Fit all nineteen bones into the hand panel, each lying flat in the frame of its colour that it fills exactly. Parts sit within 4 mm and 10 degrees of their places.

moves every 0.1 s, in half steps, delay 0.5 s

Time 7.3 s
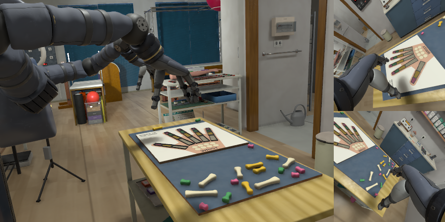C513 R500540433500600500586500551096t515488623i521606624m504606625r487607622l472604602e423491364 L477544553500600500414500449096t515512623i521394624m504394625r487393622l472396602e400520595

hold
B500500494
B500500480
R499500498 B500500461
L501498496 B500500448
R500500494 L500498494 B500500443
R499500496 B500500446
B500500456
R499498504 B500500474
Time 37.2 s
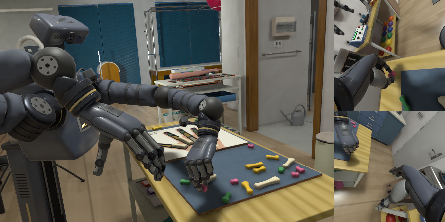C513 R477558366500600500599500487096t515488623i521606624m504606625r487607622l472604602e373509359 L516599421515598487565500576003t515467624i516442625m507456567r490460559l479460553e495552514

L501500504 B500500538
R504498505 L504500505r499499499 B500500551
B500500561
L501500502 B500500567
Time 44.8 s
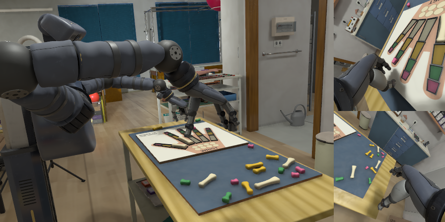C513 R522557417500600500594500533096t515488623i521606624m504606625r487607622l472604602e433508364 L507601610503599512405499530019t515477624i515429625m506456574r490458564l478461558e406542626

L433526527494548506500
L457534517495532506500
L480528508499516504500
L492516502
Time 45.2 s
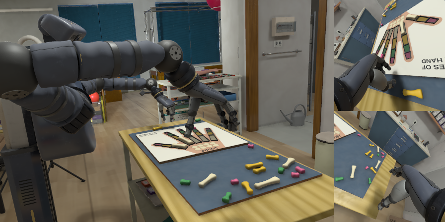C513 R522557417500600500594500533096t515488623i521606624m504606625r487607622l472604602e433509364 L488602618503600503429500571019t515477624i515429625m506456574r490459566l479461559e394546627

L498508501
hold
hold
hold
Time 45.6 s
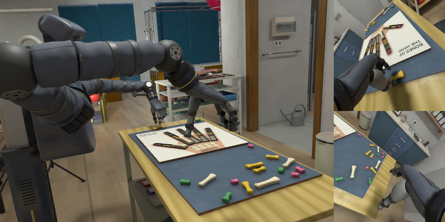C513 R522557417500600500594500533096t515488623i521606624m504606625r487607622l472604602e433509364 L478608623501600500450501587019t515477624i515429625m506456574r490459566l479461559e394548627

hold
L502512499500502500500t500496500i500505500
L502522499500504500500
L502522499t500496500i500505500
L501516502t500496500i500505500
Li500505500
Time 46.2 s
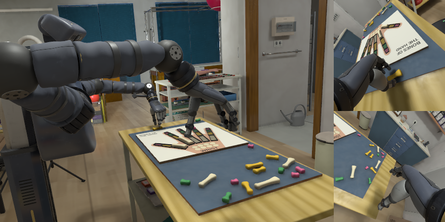C513 R522557417500600500594500533096t515488623i521606624m504606625r487607622l472604602e433509364 L478609623500600500450500587019t515477624i515429625m506456574r490459566l479461559e394549627

Lt500497500i500506500
Lt500497500i500506500
Lt500496500i501506500
Lt500496500i501506500
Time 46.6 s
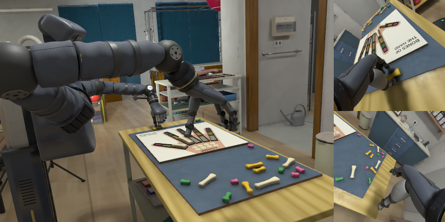C513 R522557417500600500594500533096t515488623i521606624m504606625r487607622l472604602e433509364 L478613623500600500452500588013t515473624i516434626m506456574r490459566l479461559e395550627

L500498500t500499500i501503499
L500488500t500495498i501507497m500500499r500500499l500500499
L501474498t500490497i501511496m500500497r500500497l501500497
L510460491500492500500t501488496i501511496
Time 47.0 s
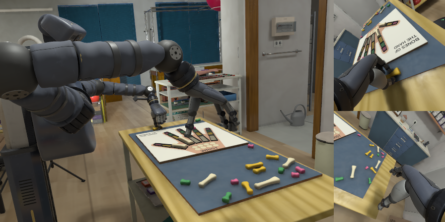C513 R522557417500600500594500533096t515488623i521606624m504606625r487607622l472604602e433509364 L478614623500600500452500588006t515469624i516440626m506456574r490459566l479461559e395550627

L524452482500484500500t501488496m500500497r500500497l501499497
L546458465500470500500m500500497r500500497l501499497
L568470448500456500500t502488497i502511496m500500497e519484500
L584482434500446500500m500500497r500500497l500500498
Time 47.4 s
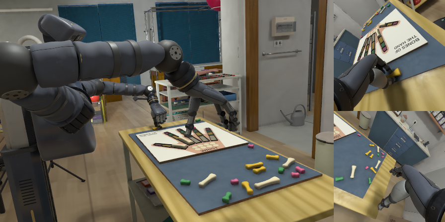C513 R522557417500600500594500533096t515488623i521606624m504606625r487607622l472604602e433509364 L478612623500600500452500587005t515469624i516443625m506456574r490459565l478461559e395549627

L595488427500438500500m500500497l500500498
L594496425500438500500m500500497r500499497l500500498
L591500428500440500500
L592500430499440498500m500500497r500499498l500499499
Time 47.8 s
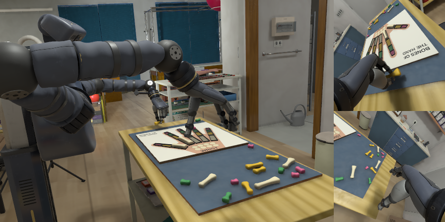C513 R522557417500600500594500533096t515488623i521606624m504606625r487607622l472604602e433509364 L485603617500600500437500578004t515468624i516443625m506456570r490459561l479460555e396547627

L592502430501440498500e592480472
L586504434502442499500e598484464
Re502502499 L582508439502446499500m500499498r499499499l500499499e595492456
L563514453499458498500e576500460
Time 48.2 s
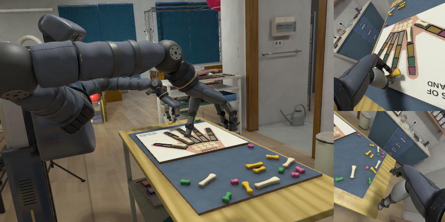C513 R522557417500600500594500533096t515488623i521606624m504606625r487607622l472604602e433509364 L505601601499600500409499542004t515468624i516443625m506456566r490459558l479460552e409544625

L541516471499472498500
L521514485502484499500
L505512494
L500508500
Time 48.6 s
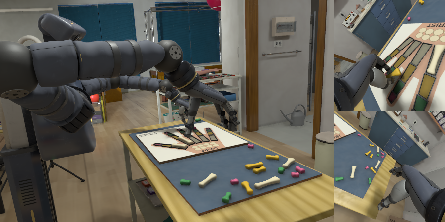C513 R522557417500600500594500533096t515488623i521606624m504606625r487607622l472604602e433508364 L524601586499600499400499500004t515468624i516443625m506456564r490458557l478459552e430541617

hold
hold
hold
hold
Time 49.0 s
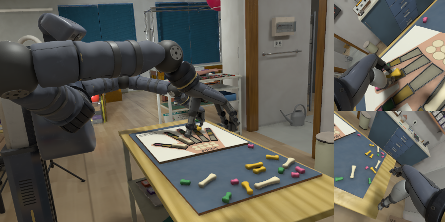C513 R522557417500600500594500533096t515488623i521606624m504606625r487607622l472604602e433508364 L532604580500600500402500482004t515468624i516443625m506455563r490458556l478459551e437542612

L499510502500498500500
L499518502498496501500
L501520502
L501516502500498500500
L500512500
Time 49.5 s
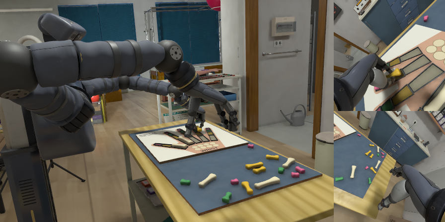C513 R522557417500600500594500533096t515488623i521606624m504606625r487607622l472604602e433508364 L532605580500600500402500482004t515468624i516443625m506455563r490458556l478459551e437542612

L499508498
hold
hold
L500500500
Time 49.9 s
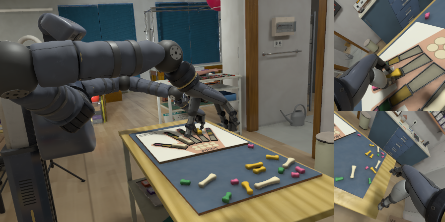C513 R522557417500600500594500533096t515488623i521606624m504606625r487607622l472604602e433508364 L532609581500600499402500479004t515468624i516443625m506455563r490458556l478459551e437544612

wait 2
Lt501494498i500505498
L500498500t500499500i500501500
Lt500502500i500499500
L500496500t500503500i500498500
L500492500t500504500i500496500
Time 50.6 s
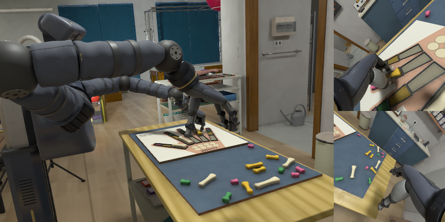C513 R522557417500600500594500533096t515488623i521606624m504606625r487607622l472604602e433508364 L532610580500600499402500479004t515468624i516443625m506455563r490458556l478459551e438545612

L500486500t500507500i499490500m500500502r500501502l500501501
L498478501t500507500i499489500m500503504r500501504l501503503
L499470498500502500500t500504500m500502508l501502505
L498472488500506500500m500501504r500501506
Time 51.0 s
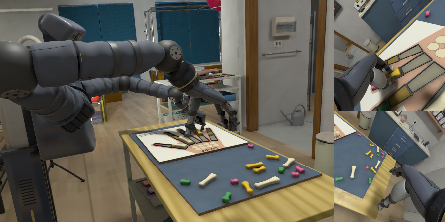C513 R522557417500600500594500533096t515488623i521606624m504606625r487607622l472604602e433508364 L532610580500600499402500479007t515470624i516441626m506455562r490458556l478459551e438545612

L493478471502514499500m500500503
L489484443502530499500m500500502r500501505l500499503e503486497
L485488417504544501500r500500502e508484493
L480492393506554500500m500500502r500500502l500500502e519490486
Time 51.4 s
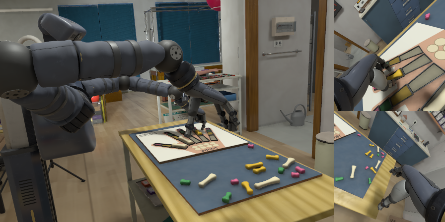C513 R522557417500600500594500533096t515488623i521606624m504606625r487607622l472604602e433508364 L532605580500600499402500480019t515477624i515431626m506457567r490459560l479461554e437543612

L476496380504562501500m500500502e524500482
L475498376504564499500m500500502l500500501e530498476
L475500376503564497500m500500502l501500501
L475500376505564496500m500499502
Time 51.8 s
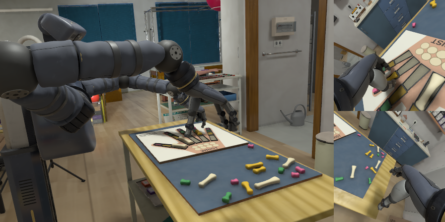C513 R522557417500600500594500533096t515488623i521606624m504606625r487607622l472604602e433509364 L530601568500600502400500501019t515477624i515429626m506457570r490460565l478460558e438540612

L475500376505564496500
L475500376503564497500
L473500379503564497500e549508443
L473502379503564495500e549512441
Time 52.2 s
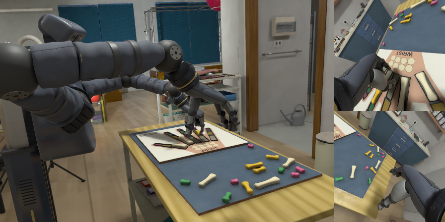C513 R522558417500600500594500533096t515488623i521606624m504606625r487607622l472604602e433509364 L524601542503600505412500547019t515477624i515429626m506457572r490460566l478460559e445540606

L475500378500564494500e550516430
L475500378501564496500e549524420
L474500380500564494500e546530413
Re500496500 L474502380500564494500
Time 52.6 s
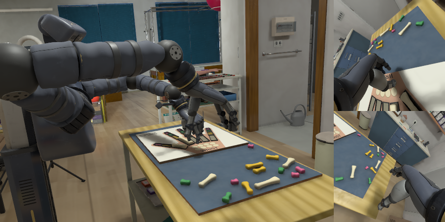C513 R522557417500600500594500533096t515488623i521606624m504606625r487607622l472604602e433509364 L518601514508599506445499584020t515477624i515429626m506457574r490460566l479461559e455541595

L476506382500562494500
L477514392498558494500
L480522408498550494500
L487526437496534495500
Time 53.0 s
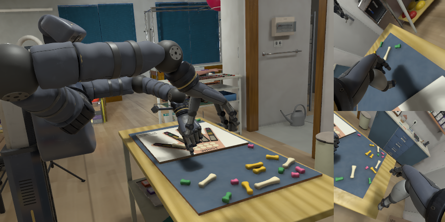C513 R522558417500600500594500533096t515488623i521606624m504606625r487607622l472604602e433510364 L512601487514599501491500600020t515477624i515429626m506457574r490460566l479461559e465546578

L491530463497520497500
L497524484499510498500
L501514496
hold
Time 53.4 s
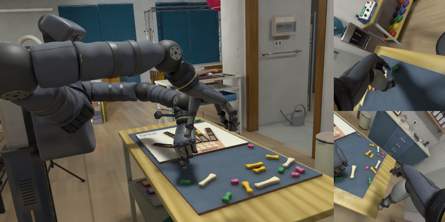C513 R522558417500600500594500533096t515488623i521606624m504606625r487607622l472604602e433509364 L507604463517598494534500594020t515477624i515429626m506457574r490460566l479461559e471553555

hold
hold
hold
hold
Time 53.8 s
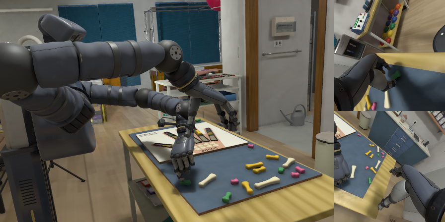C513 R522557417500600500594500533096t515488623i521606624m504606625r487607622l472604602e433509364 L506609457518598491543500590020t515477624i515429626m506457574r490460566l479461559e471558549

L499512502500496500500t500495500i500506500
L499522504500492500500
L499522502500494500500t500495500i500506500
L501514502t500496500i500506500
L500506500t500496500i501506500
Lt500496500i501507500
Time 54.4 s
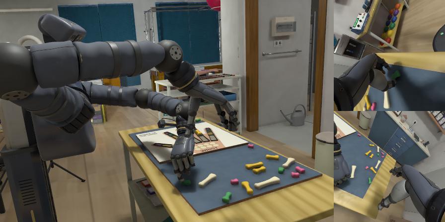C513 R522557417500600500594500533096t515488623i521606624m504606625r487607622l472604602e433509364 L506609457518598491543500590019t515477624i515429626m506457574r490460566l479461559e470558550

Lt500496500i501507500
Lt500499500i500503499
Lt501495499i501506498r500500499
Lt501490497i502510496m500500497r500500497l500500498
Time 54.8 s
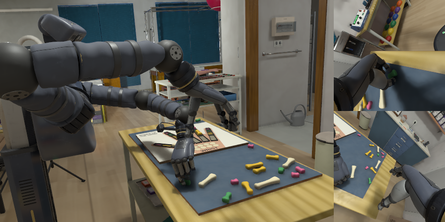C513 R522557417500600500594500533096t515488623i521606624m504606625r487607622l472604602e433509364 L506613458518598492540500592009t515471624i515437626m506456574r490460566l479461559e470560550

L500488500t501487496i502511496
L499472502500498500500t501488496m500500497r500500497l501500497e504480505
L498458515500492500500t501488496i501512496m500500497r500500497e503468524
L497454532500482500500t501488497m500500497l501499498e500466546
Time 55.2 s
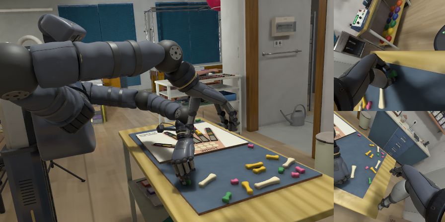C513 R522557417500600500594500533096t515488623i521606624m504606625r487607622l472604602e433509364 L506613458518598492540500592006t515470625i516441626m506456574r490460566l479461559e470560550

L495460558500466500500m500500497r500500497l500500498e492462576
L492470584500452500500e481452602
L489482608500440500500m500500497r500499497l500500498e469444616
Re500502500 L487490621500432500500
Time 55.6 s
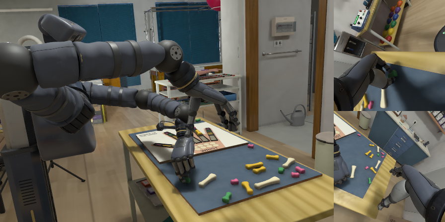C513 R522557417500600500594500533096t515488623i521606624m504606625r487607622l472604602e433509364 L506609458518598493538500592004t515468624i516441626m506456571r490460563l479460557e471556553

L486494624499428502500m500500497r500499497l500499498e447452606
L486498624499428502500e443476593
Re500498500 L486502626501426502500m500499497r500499498l500499498e438494586
L490498624500426500500e438500578
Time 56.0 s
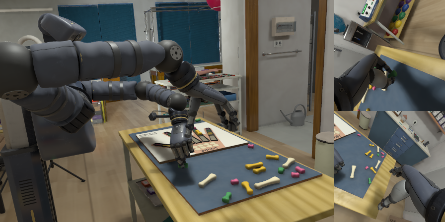C513 R522558417500600500594500533096t515488623i521606624m504606625r487607622l472604602e433509364 L505602474520598498510500600005t515468624i516442626m506456568r490460560l479460554e467546574

Re500494500 L490500624500428500500e439504567
L490502624501428502500r499498499l500499500e438508559
L491502626501426502500e440510550
L491500626502426501500e444506542
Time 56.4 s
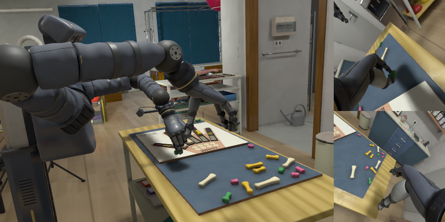C513 R522558417500600500594500533096t515488623i521606624m504606625r487607622l472604602e433509364 L502601502518598508457500590005t515468624i516442626m507456565r490459557l478459552e454539596

L491500626502426501500e447502537
L491500628502426501500e452496529
L491502628502426501500
L491504626501428502500
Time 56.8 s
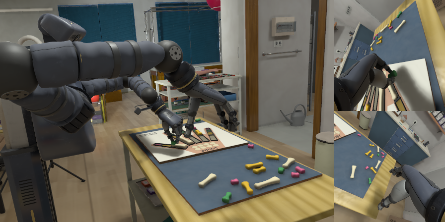C513 R522557417500600500594500533096t515488623i521606624m504606625r487607622l472604602e433509364 L500601530511598515416501554005t515468624i516442626m507455563r490457556l478458551e440541610

L491510616501434502500
L493512600501444504500
L494514571501460504500e487500504
L498514540502476501500
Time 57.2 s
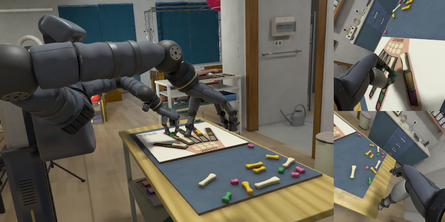C513 R522557417500600500594500533096t515488623i521606624m504606625r487607622l472604602e433508364 L498600558501598519400501501005t515468624i516442626m507455563r489457556l478458551e428541618

L500512519502488499500
L499510504
L500506500
hold
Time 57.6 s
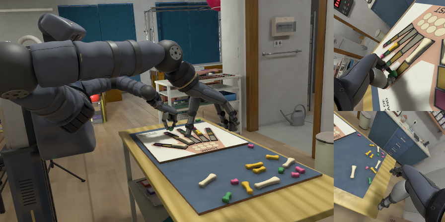C513 R522557417500600500594500533096t515488623i521606624m504606625r487607622l472604602e433509364 L496602582492598517410500457005t515468624i516442626m507455563r489457556l478458551e422542621

hold
hold
hold
L502510499
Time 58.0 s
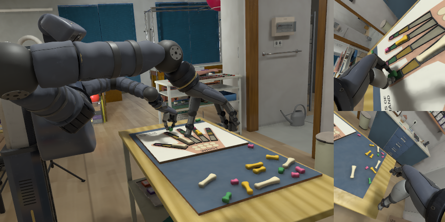C513 R522557417500600500594500533096t515488623i521606624m504606625r487607622l472604602e433509364 L496605585490598517414500450005t515468624i516442626m507455563r489457556l478458551e422543621

L502520499500502500500
L502520499
L500516500
L500512500
L500508500
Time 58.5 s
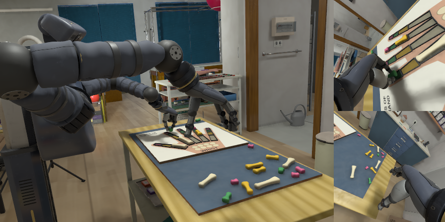C513 R522557417500600500594500533096t515488623i521606624m504606625r487607622l472604602e433509364 L496605585490598517413500450005t515468624i516442626m507455563r489457556l478458551e422543621

L500504500
hold
hold
hold
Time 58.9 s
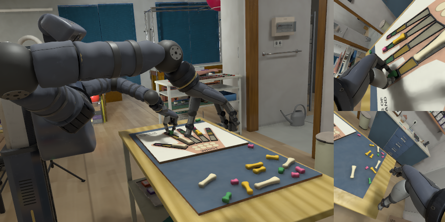C513 R522557417500600500594500533096t515488623i521606624m504606625r487607622l472604602e433509364 L496609585490598517413500451005t515468624i516442626m507455563r489457556l478458551e422545621

hold
Rm500499500
Ri498500500m500485500r500492501l500499501
Ri496500500m500453485r500462496l502480507
Ri495500500m501445465r502437471l505448498
Rm502458453r502446450l507437471
Ri498500500m502482464r502473451l505458452
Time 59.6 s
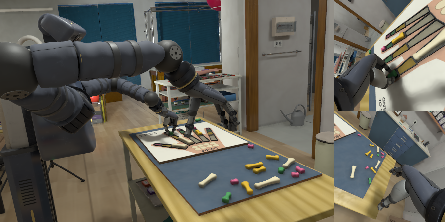C513 R522557417500600500594500533096t515488623i521606624m504606625r487607622l472604602e433509364 L496610585491598517413500451005t515468624i516442626m507455563r489457556l478458551e422546621

Rr501495472l502486464
Rl500500482
Rr500500497l500501495
R499504502500496500500t500508501i500492501m500500499l501501496 Lt500494498i501506498
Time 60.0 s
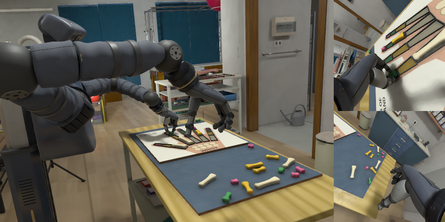C513 R522557417500600500594500533074t515488623i516605624m505549592r489545595l477552600e433509364 L496610585491598517413500451005t515468624i516442626m507455563r489457556l478458551e422546621

R500510508500488500500t500512501i500489501 L500498500t500501500i500501500
R501522518498474499500t500513501i500488501 Lt500502500i500498500
R501536531495456497500t500513500i500487500 L500498500t500502500i499497500
R500548542495440497500t500513500i500486500 L500494500t500503500i499496500
